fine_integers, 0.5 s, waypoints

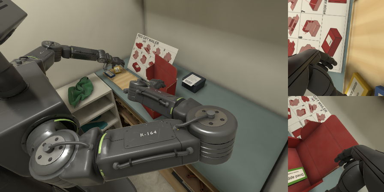R 498 -61 1002, 35 3 -94, 88 32 34, 66, tips 13 0 104, 18 79 105, 3 78 106, -11 79 102, -23 80 90. L 616 479 854, 26 46 -85, -87 49 0, 72, tips 12 3 105, 18 -81 105, 3 -81 105, -10 -82 102, -22 -79 90. Base. Camera 124 -425 1488, 45 55 -70, 74 -67 -6
49804,-6069,100164,16574,23132,3328,6635,1269,-41,10431,1802,7874,10526,331,7835,10555,-1078,7910,10243,-2299,7962,8997,61623,47885,85414,-13363,22726,3743,7158,1243,274,10470,1760,-8142,10545,321,-8147,10516,-1046,-8232,10205,-2242,-7929,8999,0,0,0

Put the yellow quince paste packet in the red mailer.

49813,-6065,100157,16577,23132,3335,6631,1294,-30,10430,1800,7929,10539,329,7851,10556,-1073,7886,10240,-2300,7974,9010,62654,52728,83983,-14709,21814,4296,7135,1249,272,10473,1757,-8138,10547,325,-8125,10515,-1043,-8250,10202,-2312,-8201,8837,10,1,-2
